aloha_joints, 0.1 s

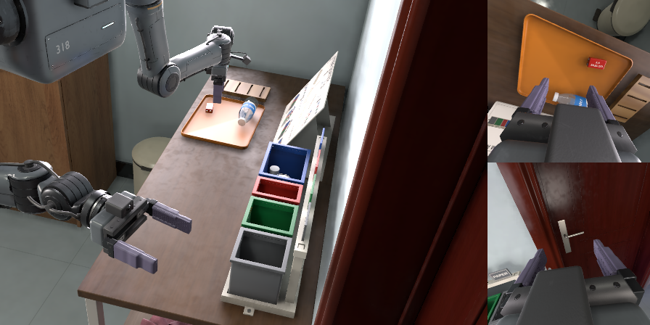R joints -34 19 -12 134 21 -12 6, 438 -246 1168, 100 0 -4, 0 -100 0, 94. L joints -1 8 83 86 28 -94 92, 46 677 897, 1 0 -100, -38 92 0, 75. Torso joints 602. Base. Camera 775 -765 1797, -31 74 -59, 89 44 9
[-0.013, 0.131, 1.451, 1.508, 0.482, -1.642, 1.603, 0.80, -0.585, 0.337, -0.215, 2.346, 0.363, -0.210, 0.102, 1.00, 0.602, 0.000, 0.000, 0.000]

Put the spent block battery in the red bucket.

[-0.003, 0.240, 1.568, 1.340, 0.443, -1.579, 1.541, 0.80, -0.584, 0.336, -0.215, 2.346, 0.364, -0.209, 0.101, 1.00, 0.602, 0.000, 0.000, 0.000]
